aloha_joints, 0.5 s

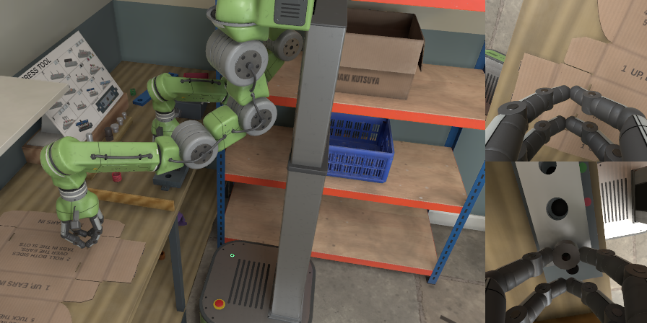R joints -40 -31 64 74 51 -136 -79, 339 22 90, 0 0 -100, -99 17 0, 22, tips 19 -18 146, 18 19 146, -18 5 145, -18 -6 145. L joints 40 -16 76 49 126 139 -69, 400 467 150, 0 0 -100, 91 41 0, 0, tips 18 10 146, 18 -3 146, -18 -6 146, -18 7 146. Torso joints 769. Base. Camera -97 1131 985, 13 -78 -62, -98 -19 3
[0.698, -0.284, 1.321, 0.858, 2.206, 2.430, -1.212, 0.00, 0.018, 0.010, 0.146, 0.018, -0.003, 0.146, -0.018, -0.006, 0.146, -0.018, 0.007, 0.146, -0.704, -0.541, 1.111, 1.290, 0.884, -2.365, -1.384, 0.17, 0.019, -0.018, 0.146, 0.018, 0.019, 0.146, -0.018, 0.005, 0.145, -0.018, -0.006, 0.145, 0.769, 0.000, 0.000, 0.000]

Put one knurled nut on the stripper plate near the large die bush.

[0.698, -0.284, 1.313, 0.862, 2.212, 2.423, -1.207, 0.00, 0.018, 0.008, 0.146, 0.018, 0.001, 0.145, -0.018, -0.003, 0.145, -0.018, 0.004, 0.145, -0.651, -0.596, 1.233, 1.169, 0.816, -2.272, -0.374, 0.06, 0.019, -0.008, 0.142, 0.018, 0.005, 0.140, -0.018, -0.009, 0.138, -0.018, 0.008, 0.138, 0.772, 0.000, 0.000, 0.000]
